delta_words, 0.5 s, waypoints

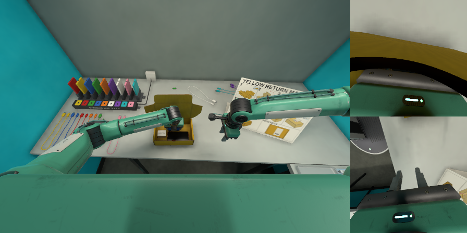R 243 579 284, 0 100 -1, 0 1 100, 35. L -9 711 402, 0 98 20, 100 0 2, 74. Base. Head 0 55. Camera 732, 0 82 57, 100 0 0

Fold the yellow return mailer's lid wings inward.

R left 41 up 8 away 53 tipaway 12 ccw 1 L up 39 near 8 open 12 B500500500
